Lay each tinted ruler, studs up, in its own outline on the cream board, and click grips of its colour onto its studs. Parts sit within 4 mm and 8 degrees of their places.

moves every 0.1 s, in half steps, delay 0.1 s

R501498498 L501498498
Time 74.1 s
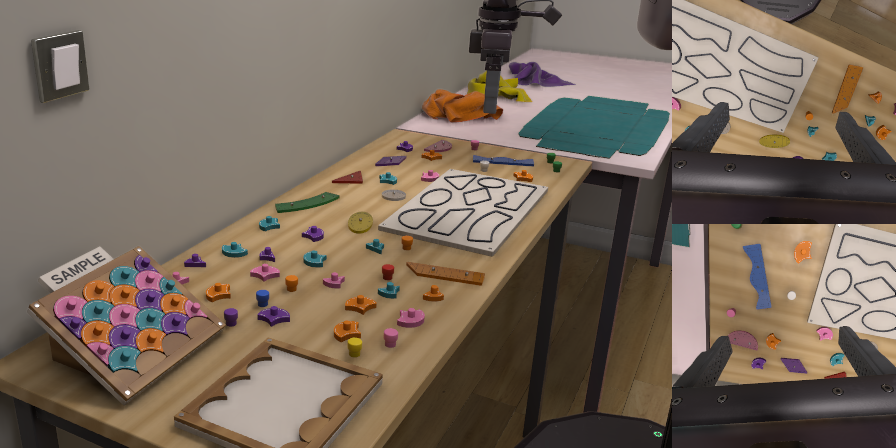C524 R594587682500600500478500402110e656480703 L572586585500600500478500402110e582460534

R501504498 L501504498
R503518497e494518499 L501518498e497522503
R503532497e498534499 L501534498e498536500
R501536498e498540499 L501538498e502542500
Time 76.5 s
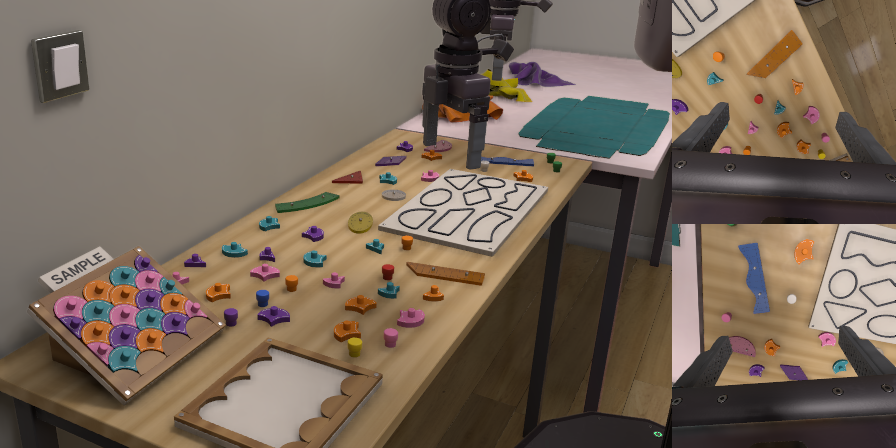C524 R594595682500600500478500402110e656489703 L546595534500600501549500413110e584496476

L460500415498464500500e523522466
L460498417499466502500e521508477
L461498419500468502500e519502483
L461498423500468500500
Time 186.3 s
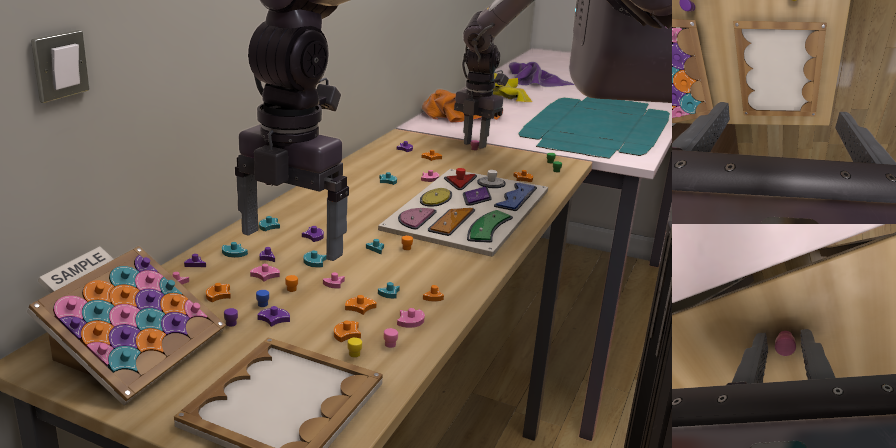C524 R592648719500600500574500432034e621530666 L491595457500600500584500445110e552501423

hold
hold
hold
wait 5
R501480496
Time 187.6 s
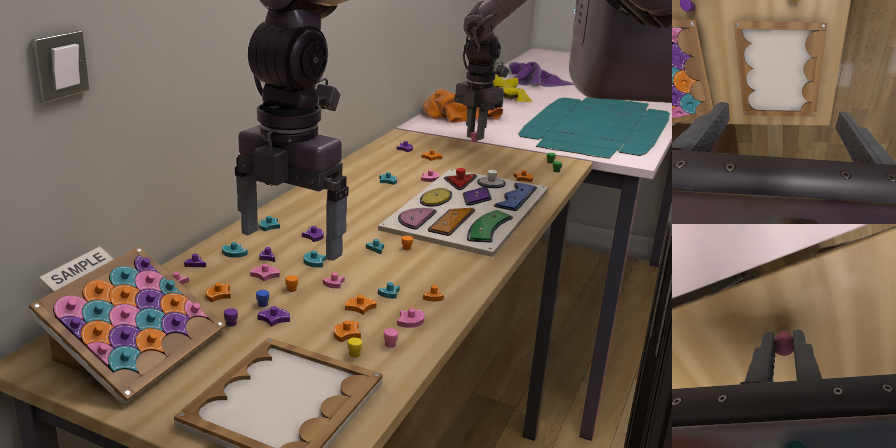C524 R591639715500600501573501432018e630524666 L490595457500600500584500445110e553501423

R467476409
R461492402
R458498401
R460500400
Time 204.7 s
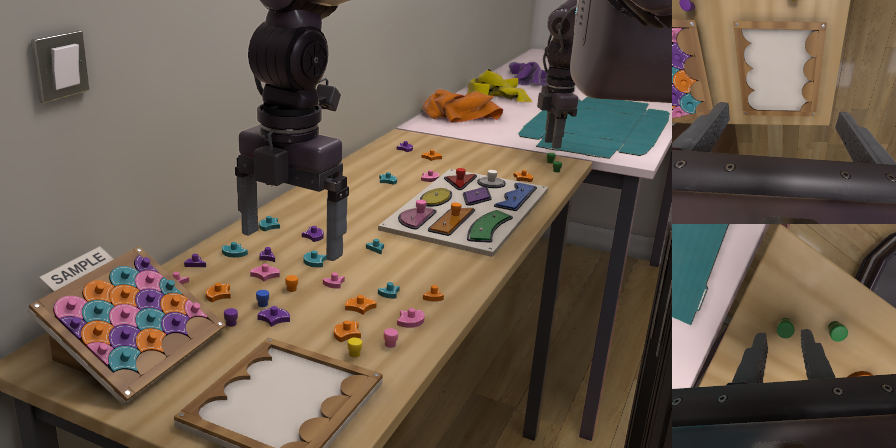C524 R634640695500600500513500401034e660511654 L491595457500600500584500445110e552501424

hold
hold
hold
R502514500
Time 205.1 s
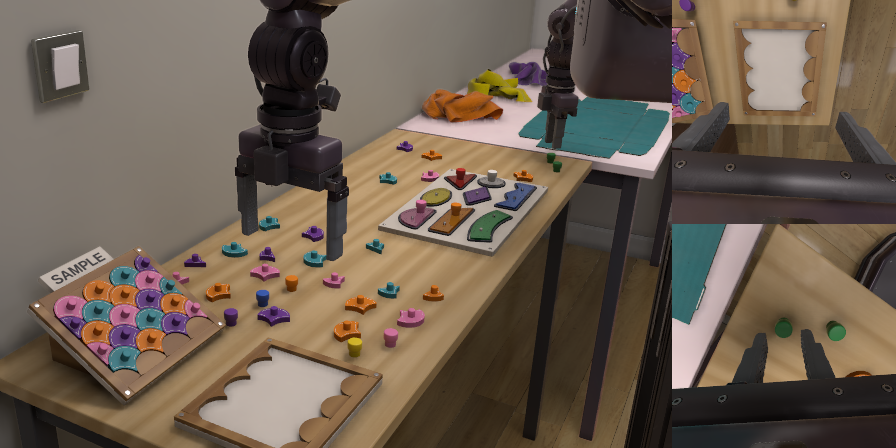C524 R634640694500600500513500401034e660511654 L491595457500600500584500445110e552501424

R502528500
R500532500
R501530498
R501522498
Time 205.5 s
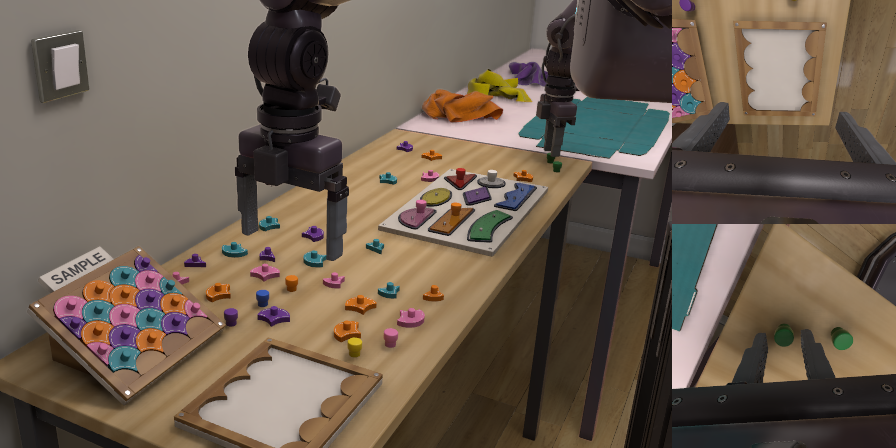C524 R634647695500600500513500401034e656514657 L490595457500600500584500445110e552501424

R501512498
R502504500
hold
hold
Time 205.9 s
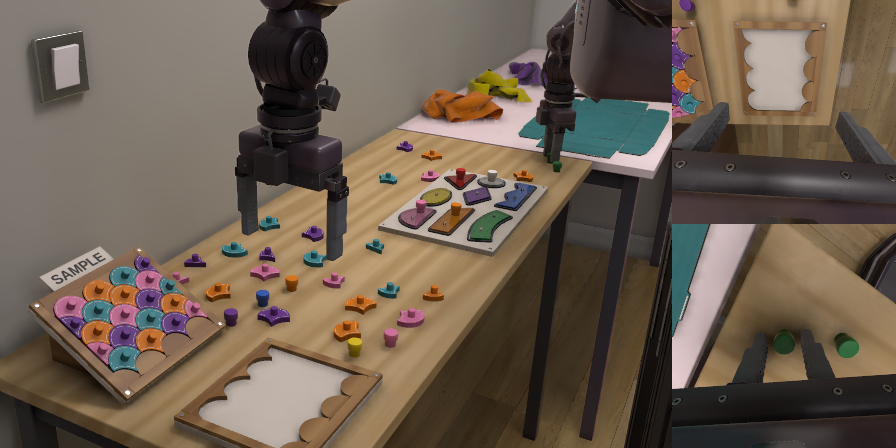C524 R634648695500600500513500401034e654515658 L491595457500600500584500445110e552501424

R501498498500500500466
hold
hold
hold
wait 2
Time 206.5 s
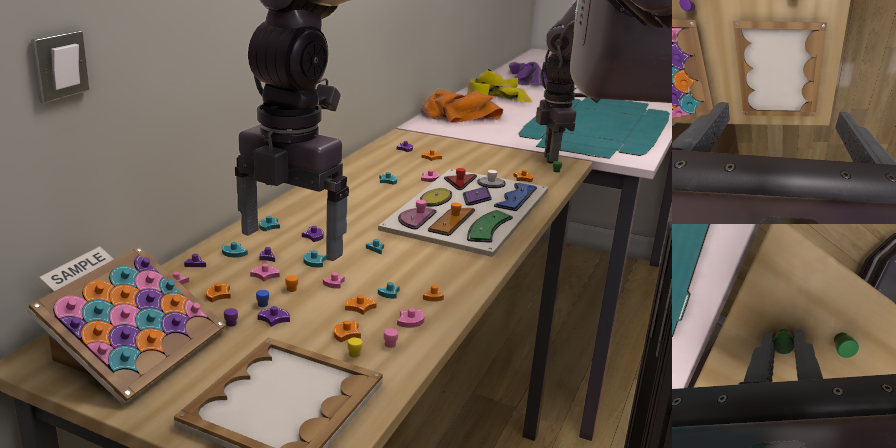C524 R634648695500600500513500401018e654515658 L491595457500600500584500445110e552501424

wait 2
R501482498
R499462496
R491446479
R480440457e540470470
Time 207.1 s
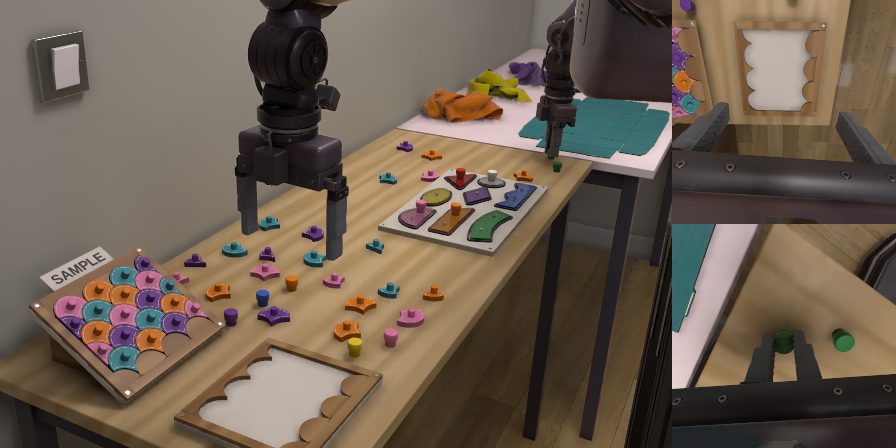C524 R633643694500600500513500401018e659511655 L491595457500600500584500445110e552501424

R466454434e538480471
R456476416
R450492407
R450498407
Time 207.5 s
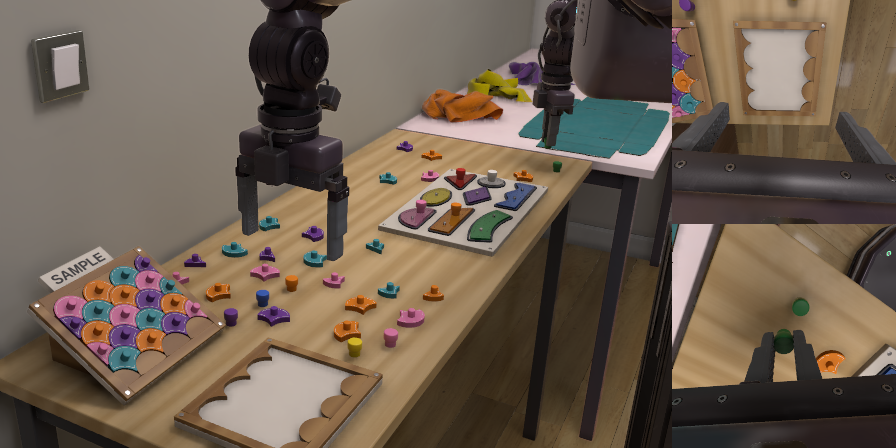C524 R625635679500600501513501401018e665508650 L491595457500600500584500445110e552501424

R452500407
R452500407e494512508
R452500407e487518513
R452498409e476520520
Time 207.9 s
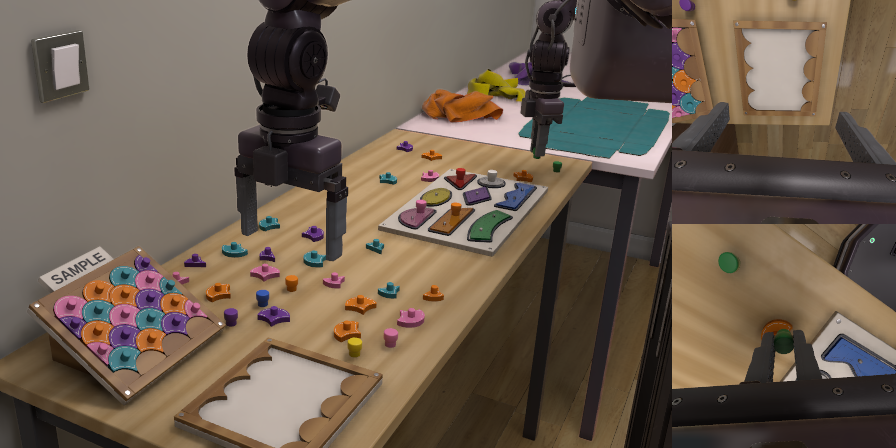C524 R612635655500600501513501401018e663510652 L491595457500600500584500445110e552501424

R452500409e465524527
R450500409
R450500409
R452500407498500500500
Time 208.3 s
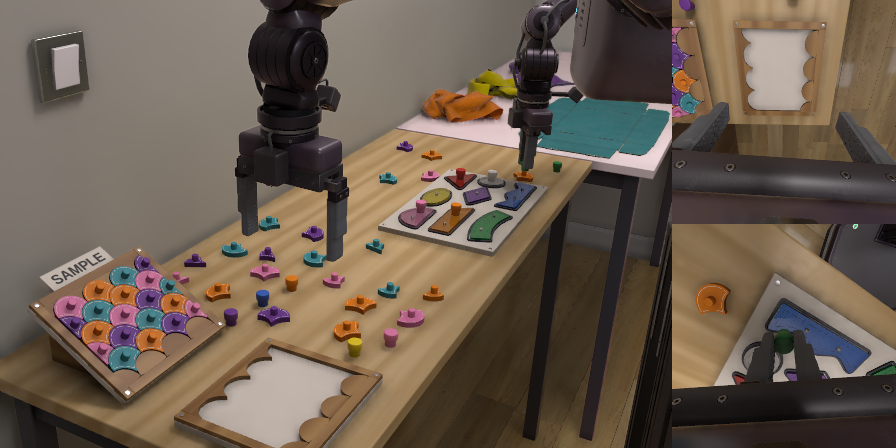C524 R603635638500600501513501401018e653515659 L491595457500600500584500445110e552501424

R452498407
R452498409
R452500410
R453502414e359546512
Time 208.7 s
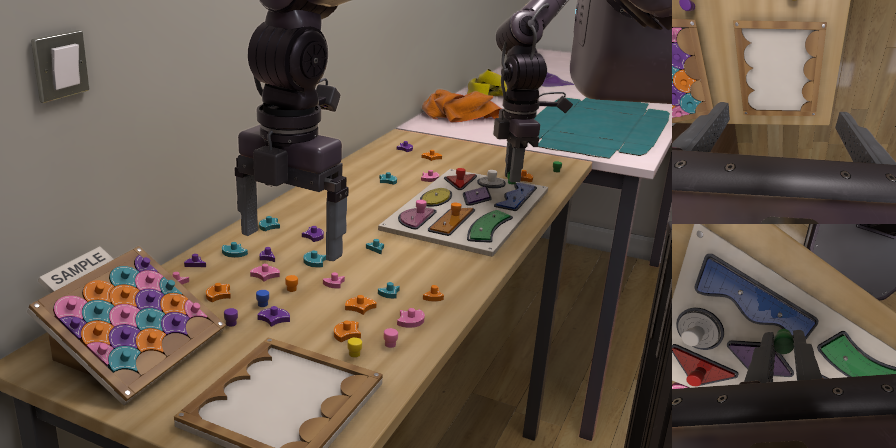C524 R591635617500600500513500401018e630525666 L490595457500600500584500445110e552501424

R460502425
R467502440
R481504455
R489506472
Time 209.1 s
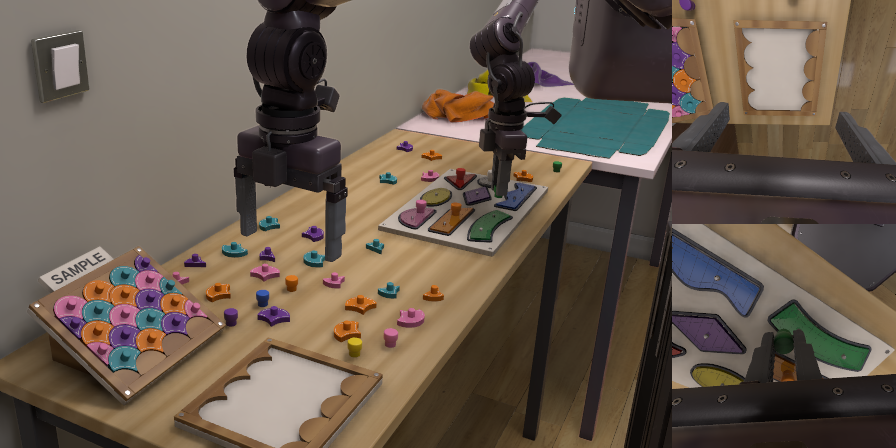C524 R583636602500600500513500401018e606532665 L490595456500600500584500445110e553501423

hold
R501500498
R502500501
hold
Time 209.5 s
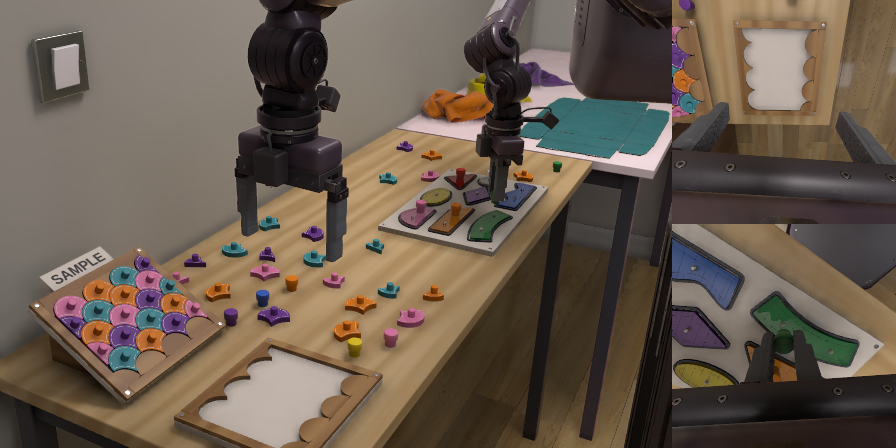C524 R582636599500600500513500401018e603533664 L491595456500600500584500445110e553501423

R502502501
R502514501
R502528501
R502530501
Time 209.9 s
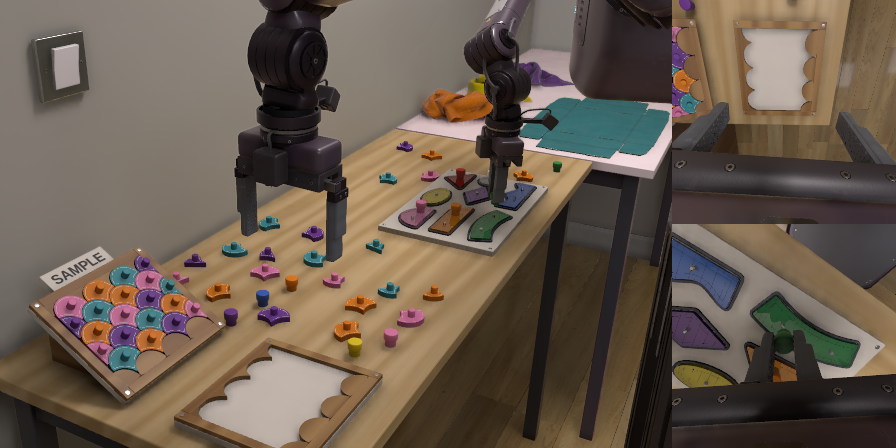C524 R582640600500600500513500401018e603535663 L490595456500600500584500445110e553501423

R502524501
R502518501
R500514500
R502516500
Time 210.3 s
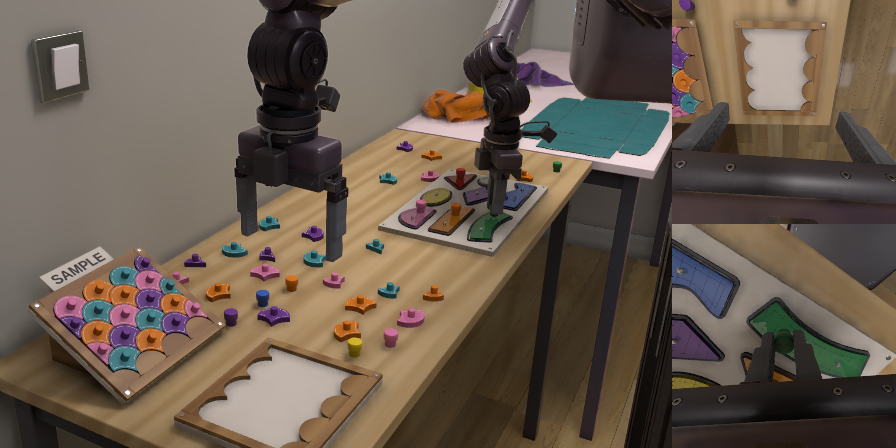C524 R582644600500600500513500401018e602537663 L490595456500600500584500445110e553501423

R502522500500500500500
R502528500
R502530500
R502532500
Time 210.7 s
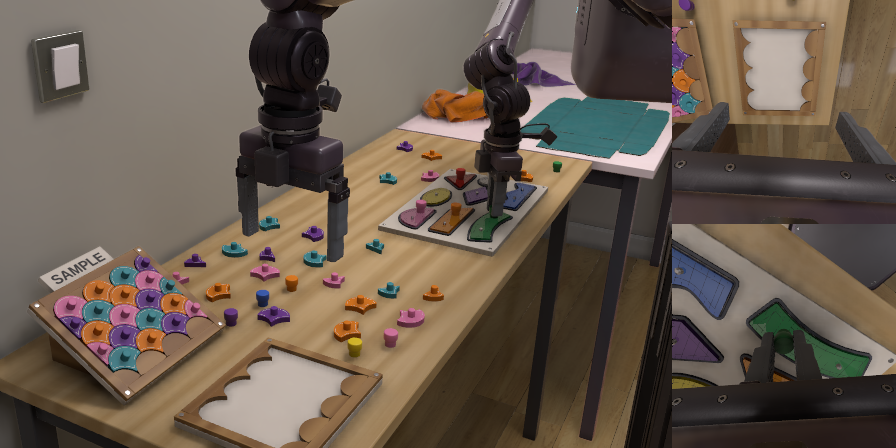C524 R582644600499600501513501401018e602537663 L491595456500600500584500445110e552501424

R502530500
R502516501
R502502501
R502496500
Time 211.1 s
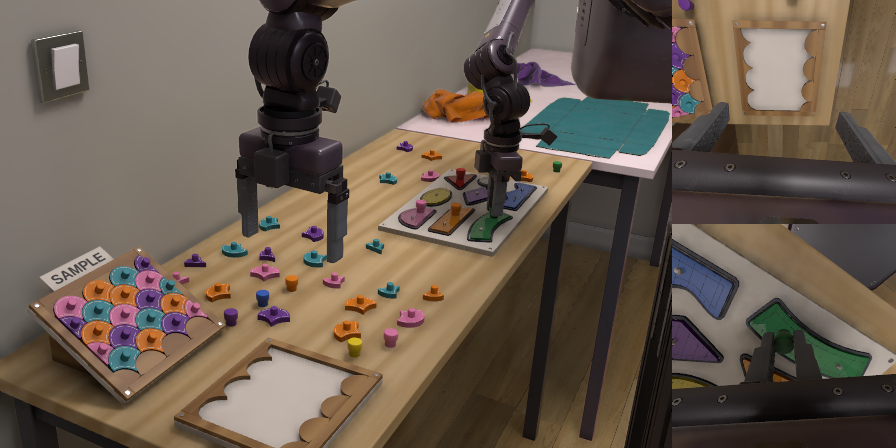C524 R582644600500600500513500401018e602537663 L490595456500600500584500445110e552501424

R502494500
hold
hold
hold
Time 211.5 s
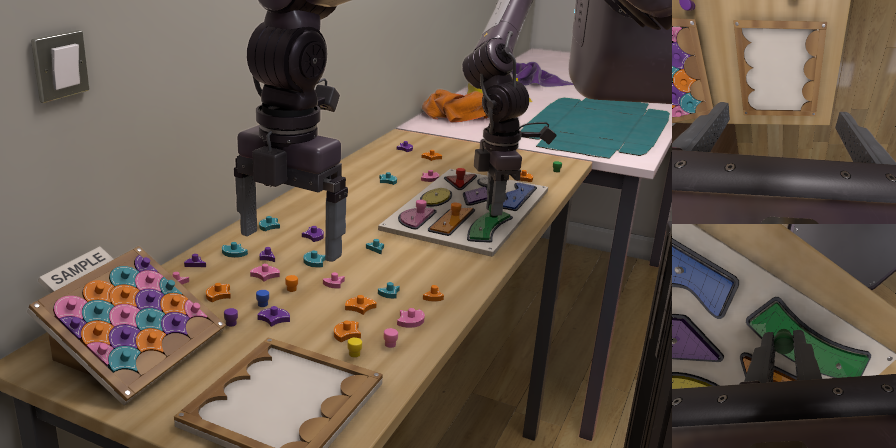C524 R581643600500600500513500401018e602537663 L490595456500600500584500445110e553501423

R502498501
hold
R502504500
R502508500500500500516
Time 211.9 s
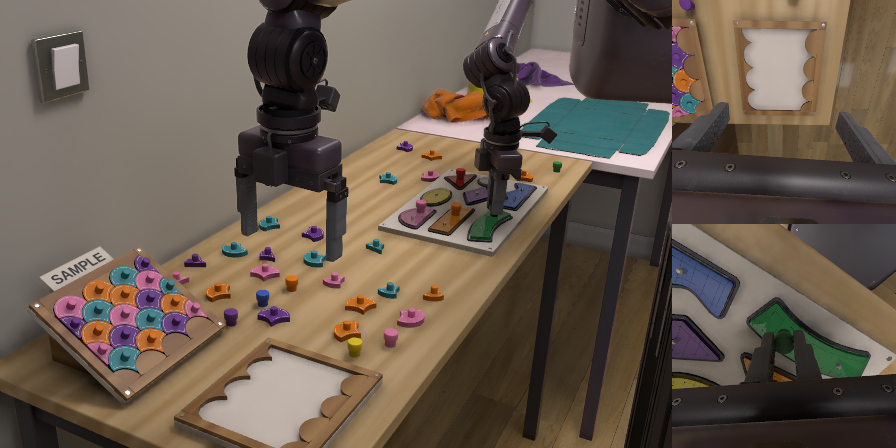C524 R582643600500600500513500401018e602537663 L490595456500600500584500445110e553501423

hold
hold
hold
hold
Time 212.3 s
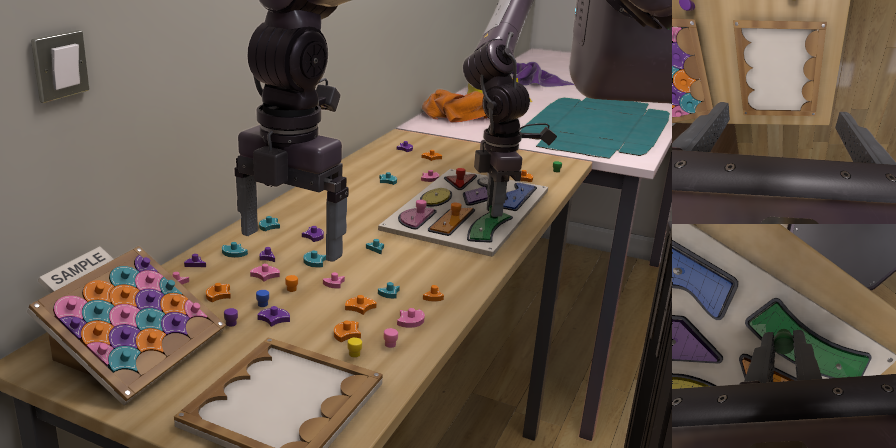C524 R582644600500600500513500401031e602537663 L490595456500600500584500445110e553501423

hold
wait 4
R503500503
hold
hold
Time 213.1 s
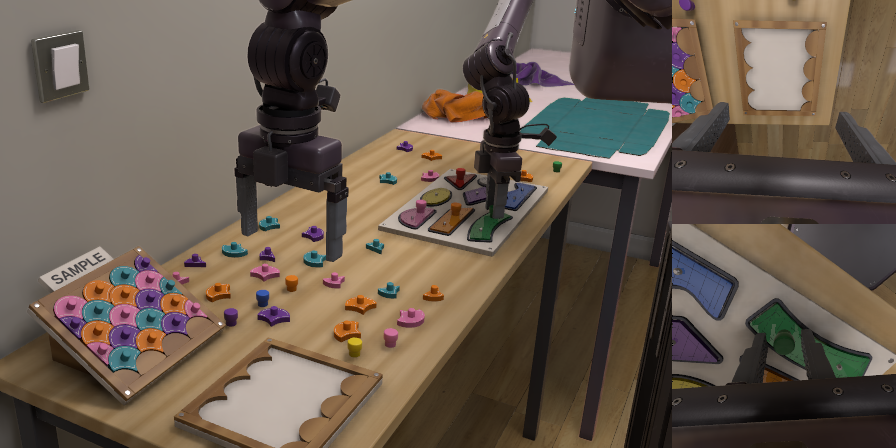C524 R582644600500600500513500401034e603537663 L490595456500600500584500445110e553501423

hold
R500484500
R503468505e505480505
R521466528
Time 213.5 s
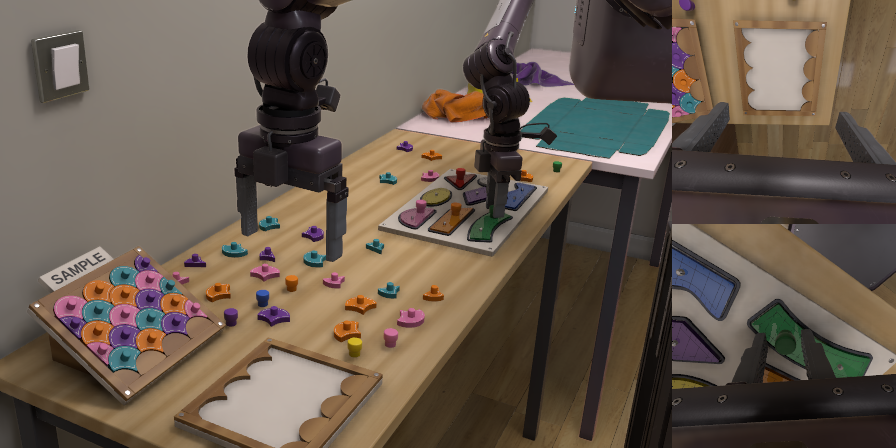C524 R582641600500600500513500401034e603535664 L490595456500600500584500445110e553501423

R537470553
R552482572
R556492581
R559498585
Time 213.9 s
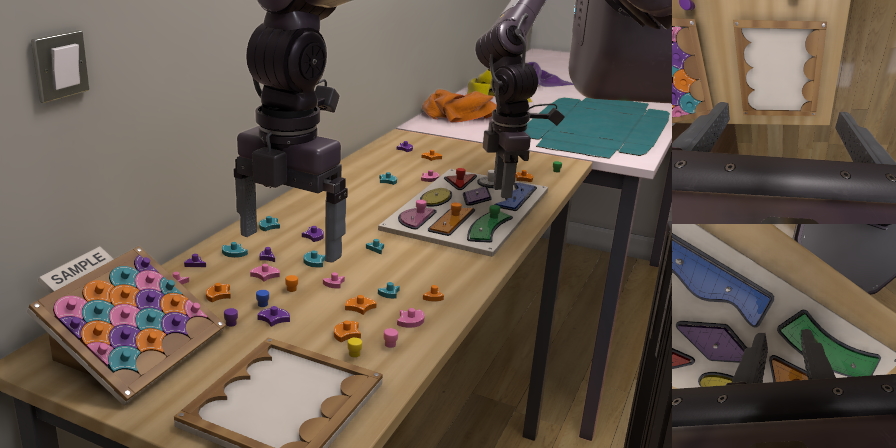C524 R590637613500600500513500401034e630525666 L491595456500600500584500445110e553501423

R557500585
R556500583
R554500584e587462461
R556500583e575468460
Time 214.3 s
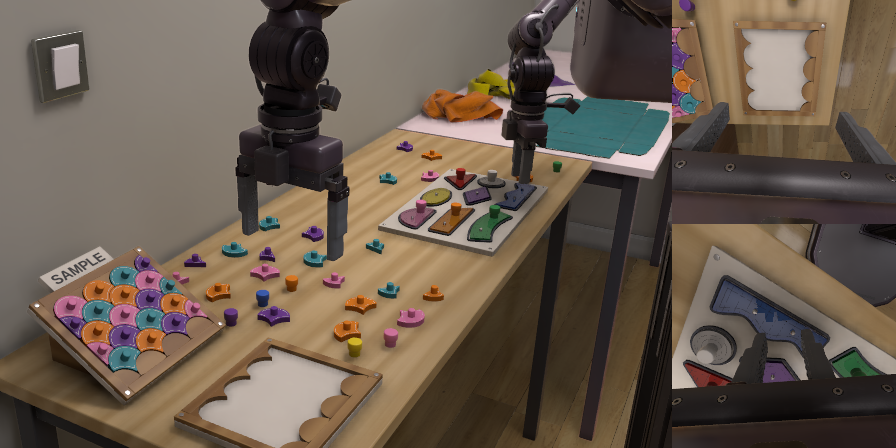C524 R602637631500600500513500401034e653515658 L491595457500600500584500445110e552501424

R556500583e557472464
R559500585e540474470
R559500585e531478474
R556498583e524482478
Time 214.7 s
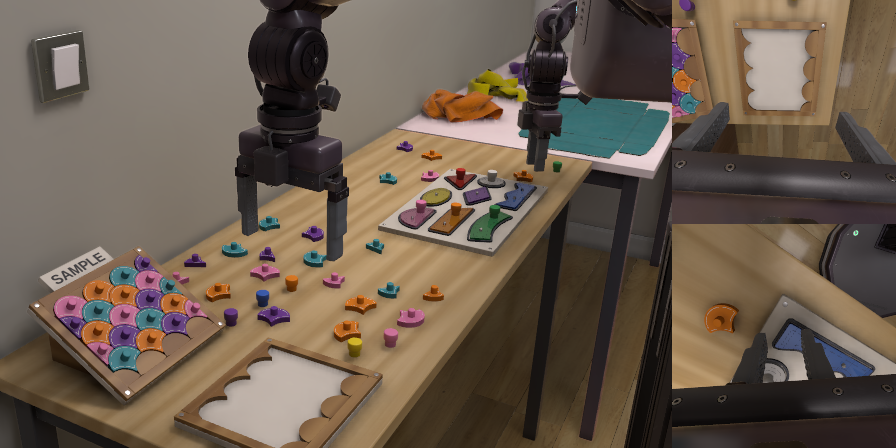C524 R615637650500600500513500401034e664509651 L491595457500600500584500445110e552501424

R554498582e517486484
R555502579e508492492
R553504578e503496497
R545506568
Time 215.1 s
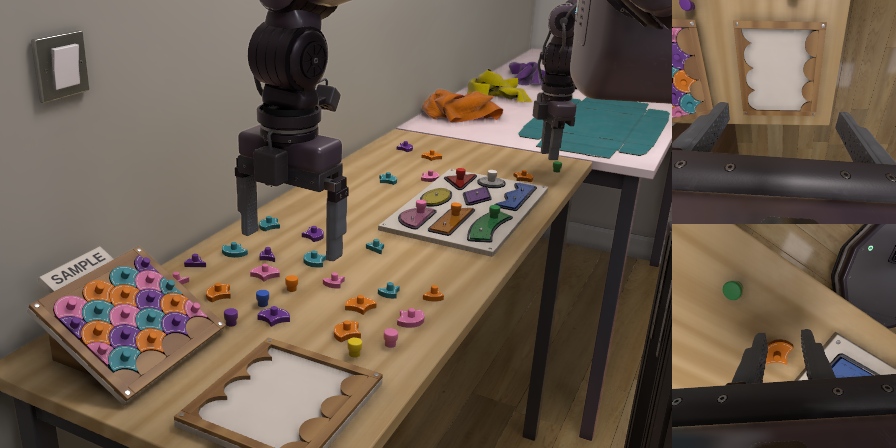C524 R628637671500600500513500401034e666507649 L491595457500600500584500445110e552501424

R537508551
R524512533
R512512518
R506506507
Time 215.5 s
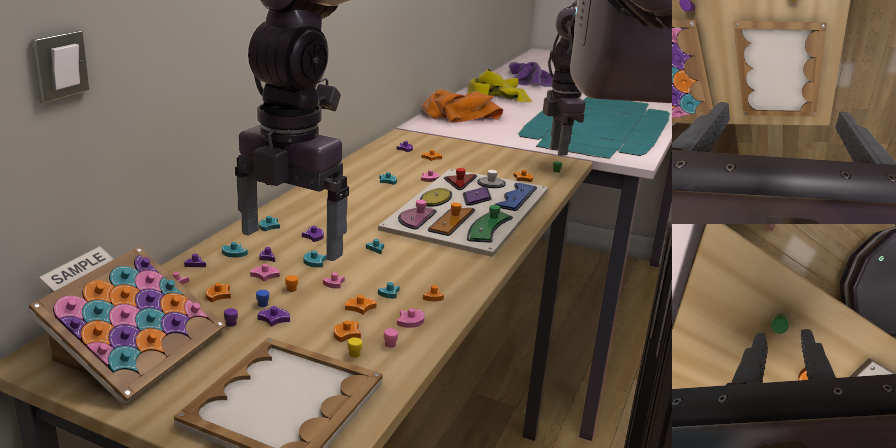C524 R633640679500600500513500401034e665508650 L491595457500600500584500445110e552501424

hold
hold
hold
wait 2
R499498496
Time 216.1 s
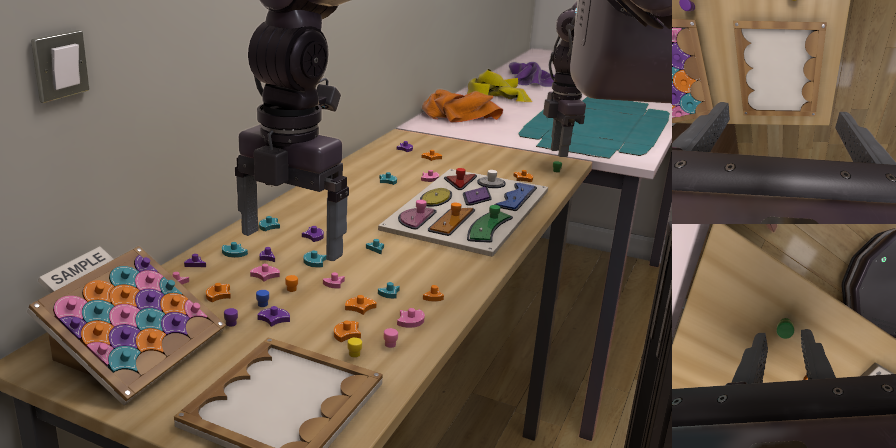C524 R634640679500600500513500401034e664508650 L491595457500600500584500445110e552501424

hold
R501500498
hold
hold
R502512500
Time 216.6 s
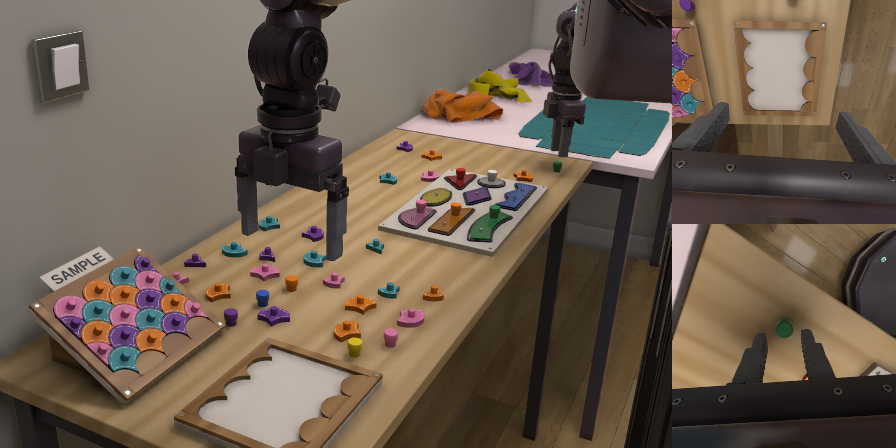C524 R633640679500600500513500401034e664508650 L491595457500600500584500445110e552501424

R504528499
R502532500
R502528500
R502522500
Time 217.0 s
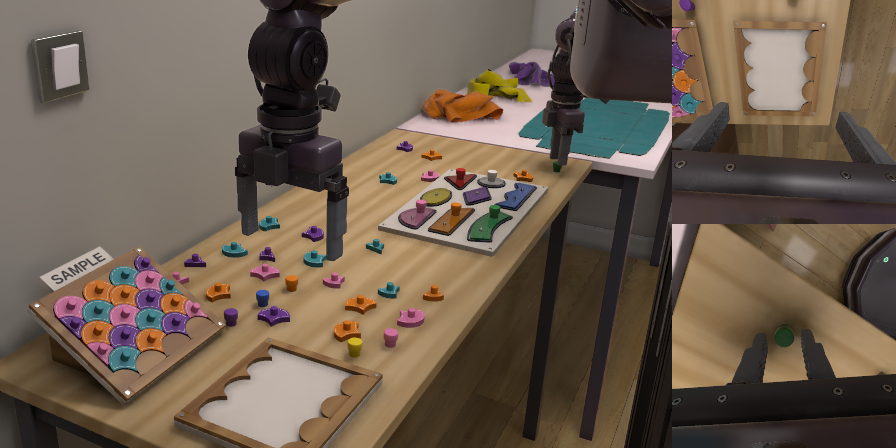C524 R634646679500600500513500401034e661511653 L491595457500600500584500445110e552501424

R501514498
hold
R502500500
R502498500500500500466
hold
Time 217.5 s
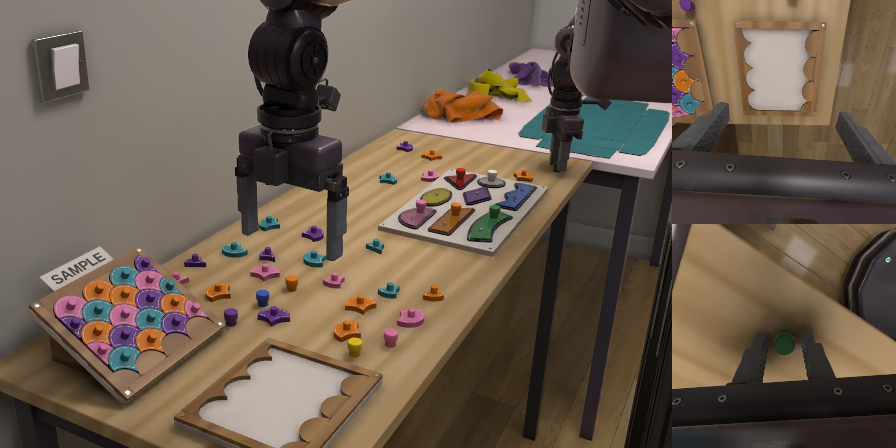C524 R634648679500600500513500401034e660512654 L491595457500600500584500445110e552501424

hold
hold
hold
hold
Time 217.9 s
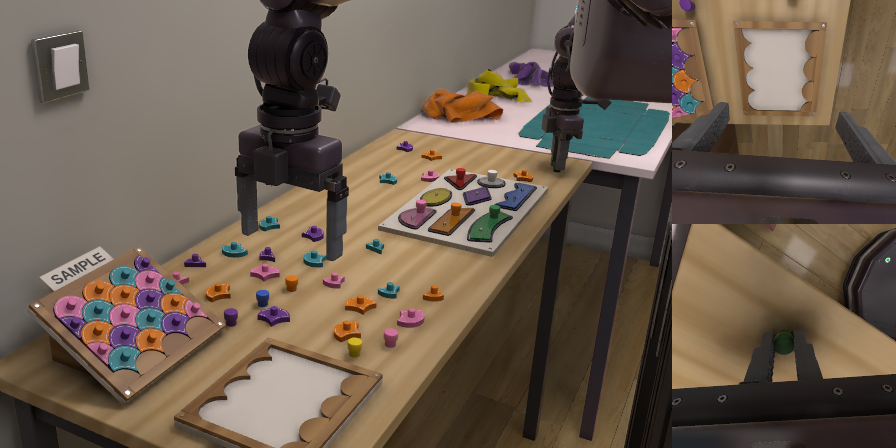C524 R634648679500600500513500401018e660512654 L491595457500600500584500445110e552501424

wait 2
R502482500
R499462496
R488446476e534474471
R475440453
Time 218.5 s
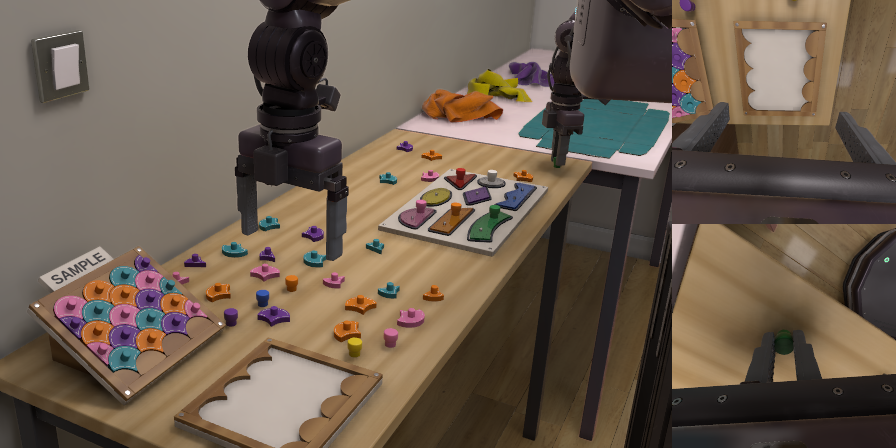C524 R632641677500600500513500401018e664508651 L491595457500600500584500445110e552501424

R459456429
R447478414
R442492409
R442498409e489516513
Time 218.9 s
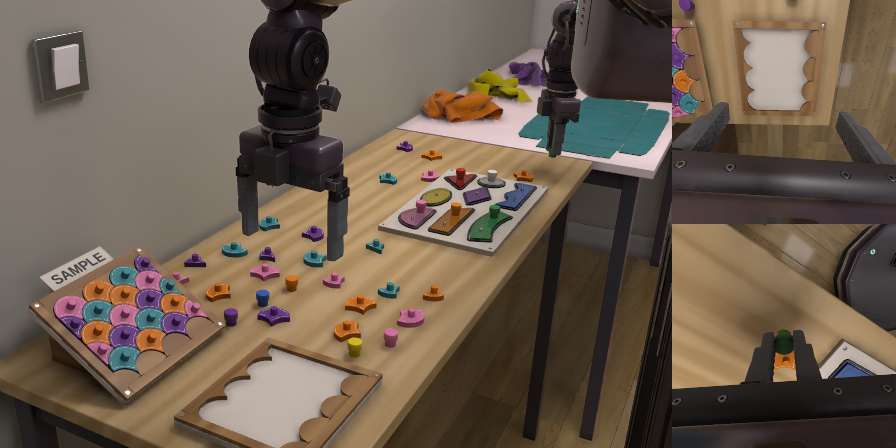C524 R623635662500600500513500401018e666506649 L491595456500600500584500445110e552501424

R443500406e484524518
R443500406
R444500408
R442500409
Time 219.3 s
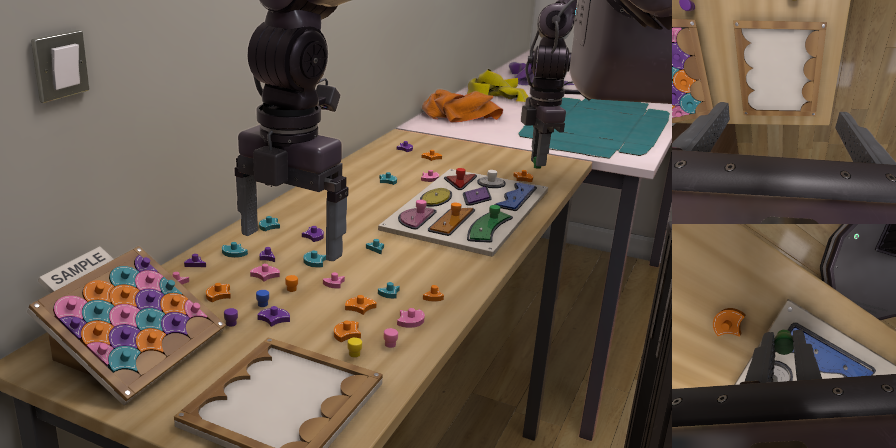C524 R610635642500600500513500401018e659511655 L491595457500600500584500445110e552501424

R442500409
R444500408
R443500406
R443498406
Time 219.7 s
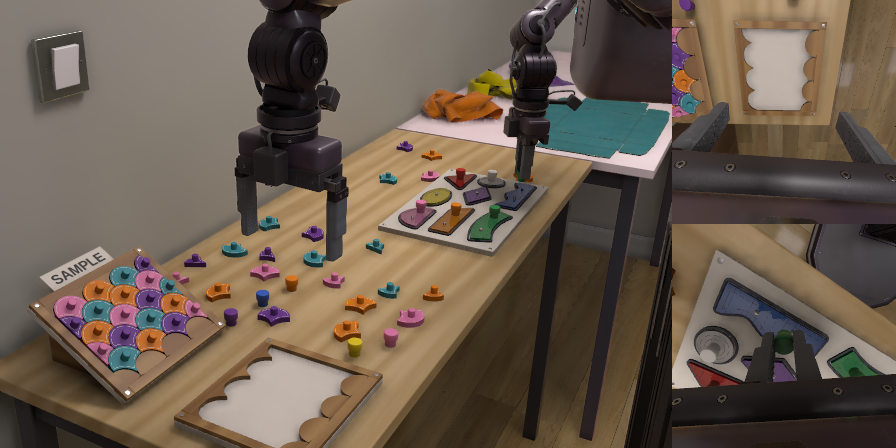C524 R597635622500600500513500401018e638522664 L490595457500600500584500445110e552501424

R444498408e341554512
R444500408
R442500409
R446500408
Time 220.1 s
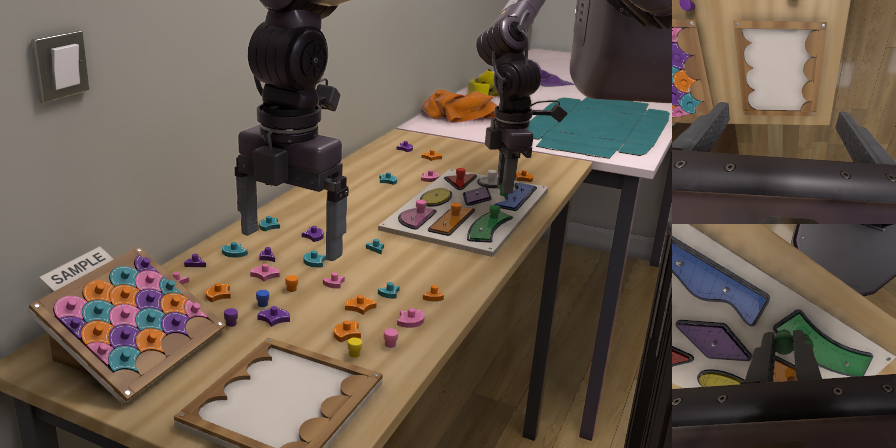C524 R584635601500600500513500401018e602533664 L490595457500600500584500445110e552501423

R453502421
R462502435
R477504456
R488506474
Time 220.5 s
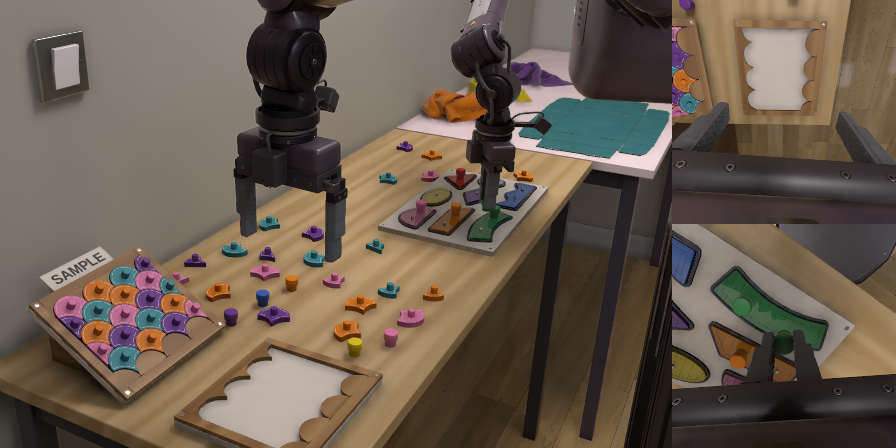C524 R574635585500600500513500401018e582540653 L490595456500600500584500445110e553501423

R495504489
R500500498
hold
hold
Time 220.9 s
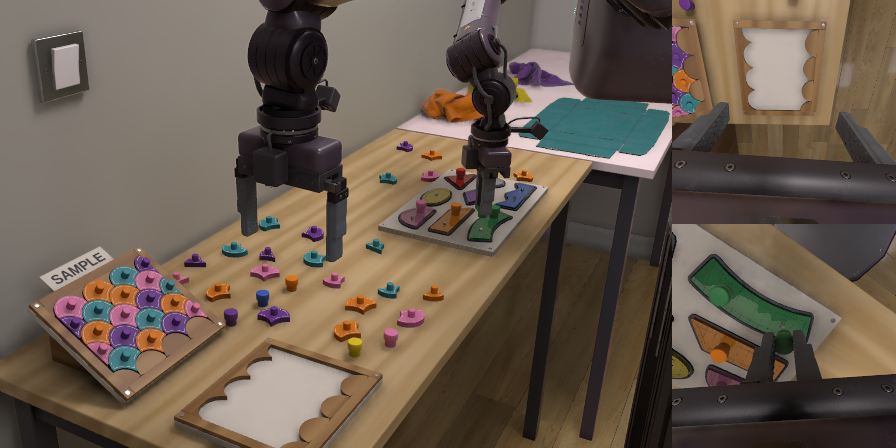C524 R572636583500600500513500401018e580541652 L490595456500600500584500445110e553501423

hold
hold
R503500503
R503500505
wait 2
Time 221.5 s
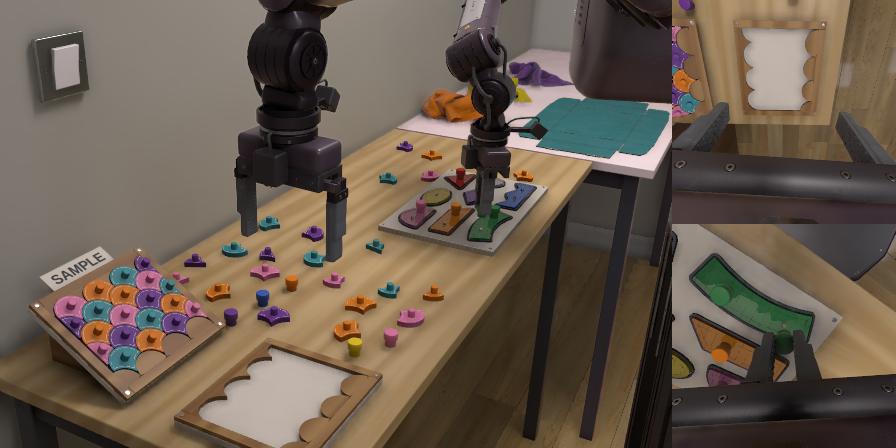C524 R572636583500600500513500401018e580541652 L490595456500600500584500445110e553501423

R502500501
hold
R502506501
R504520501e495502495
R504528501e497506495
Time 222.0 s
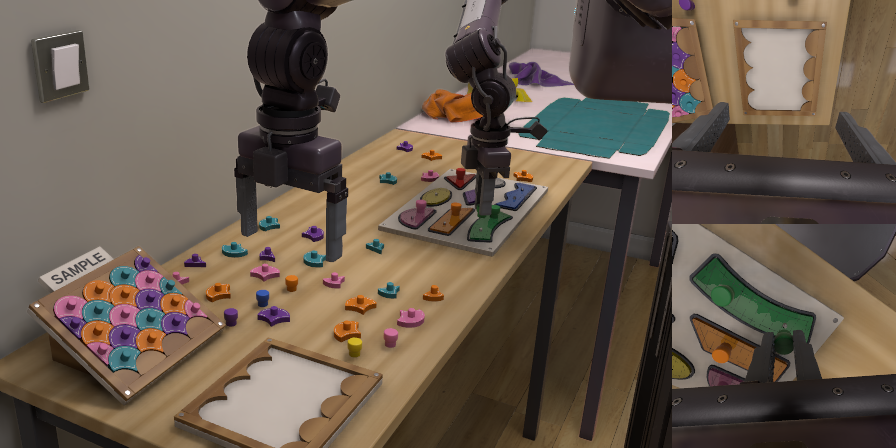C524 R572638583500600500513500401018e580541652 L490595456500600500584500445110e553501423

R502524501
R502520501
R502516501
R502514501
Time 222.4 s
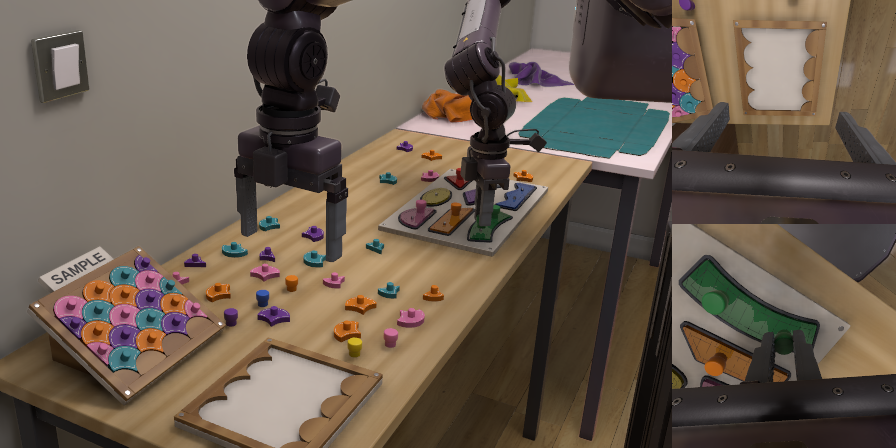C524 R573643583500600500513500401018e581543652 L490595456500600500584500445110e553501423

R502516501
R502522501
R502528501
R502530501
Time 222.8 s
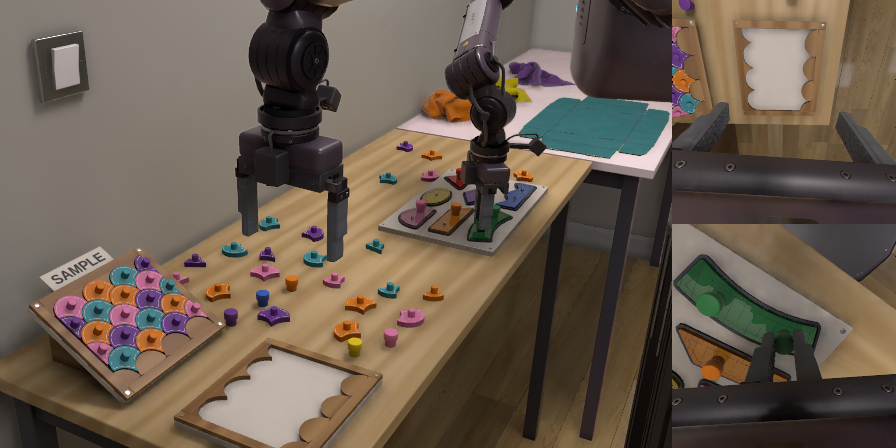C524 R573644583500600500513500401018e581544651 L491595456500600500584500445110e552501424

hold
R502524501
R502508501
R502498501
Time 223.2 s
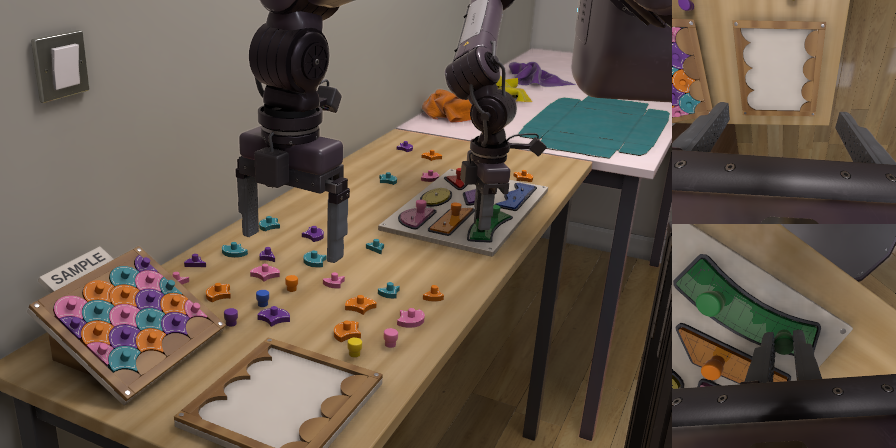C524 R573644583500600500513500401018e581544652 L490595456500600500584500445110e552501424

R502494501
R504492501
hold
hold
